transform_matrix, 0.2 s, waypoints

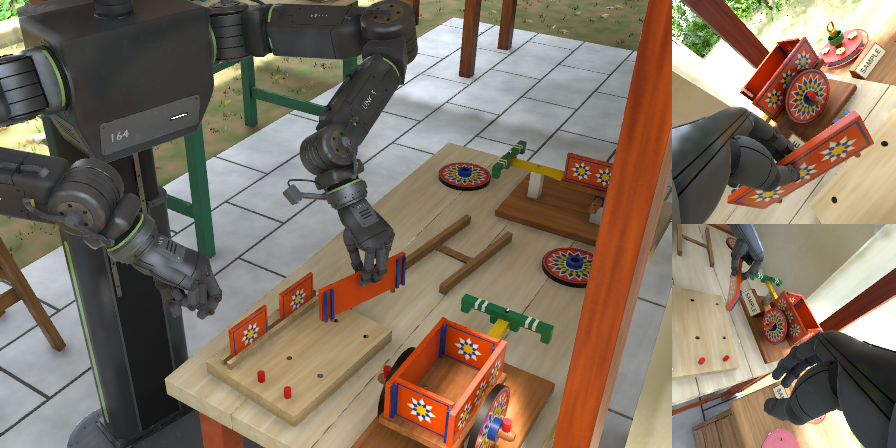R 541 -198 252, 0 1 -100, 64 76 0, 19, tips 13 23 105, 20 55 106, 6 55 106, -8 34 55, -18 33 50. L 556 100 165, 0 0 -100, -100 3 0, 4, tips 12 -31 105, 20 -47 106, 6 -49 105, -8 -34 50, -18 -34 46. Base. Camera 1243 -571 872, -63 56 -54, 67 74 0
right matrix: -0.764 0.645 -0.003 0.541 0.645 0.764 0.005 -0.198 0.006 0.002 -1.000 0.252; gripper: 0.019; thumb: 0.013 0.023 0.105; index: 0.020 0.055 0.106; middle: 0.006 0.055 0.106; ring: -0.008 0.034 0.055; little: -0.018 0.033 0.050
left matrix: -0.030 -1.000 0.003 0.556 -1.000 0.030 0.004 0.100 -0.004 -0.003 -1.000 0.165; gripper: 0.004; thumb: 0.012 -0.031 0.105; index: 0.020 -0.047 0.106; middle: 0.006 -0.049 0.105; ring: -0.008 -0.034 0.050; little: -0.018 -0.034 0.046
base: 0.000 0.000 0.000

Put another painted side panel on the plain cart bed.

right matrix: -0.764 0.645 -0.003 0.541 0.645 0.764 0.004 -0.198 0.005 0.001 -1.000 0.252; little: -0.018 0.032 0.049
left matrix: -0.173 -0.985 0.003 0.555 -0.985 0.173 0.004 0.131 -0.004 -0.003 -1.000 0.209; gripper: 0.000; thumb: 0.013 -0.039 0.103; index: 0.020 -0.043 0.105; middle: 0.005 -0.046 0.104; ring: -0.009 -0.034 0.051; little: -0.018 -0.033 0.047
